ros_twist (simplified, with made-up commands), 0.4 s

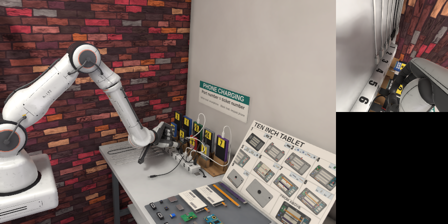R 794 119 70, 91 -18 -38, 20 98 0, 0, tips 22 57 155, 26 76 157, 10 64 89, -14 61 80, -31 59 72. Base. Camera 134 -944 662, 46 83 -32, 88 -48 3

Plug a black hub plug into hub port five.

twist: {linear: {x: -0.002, y: 0.001, z: -0.018}, angular: {x: 0.00, y: 0.00, z: 0.00}}
gripper: {position: 0.000}
thumb: {thumb_x: 0.000, thumb_y: 0.000, thumb_z: 0.000}
index: {index_x: 0.000, index_y: 0.000, index_z: 0.000}
middle: {middle_x: 0.000, middle_y: 0.000, middle_z: 0.000}
ring: {ring_x: 0.000, ring_y: 0.000, ring_z: 0.000}
little: {little_x: 0.000, little_y: 0.000, little_z: 0.000}
cmd_vel: {linear: {x: 0.000, y: 0.000}, angular: {z: 0.000}}
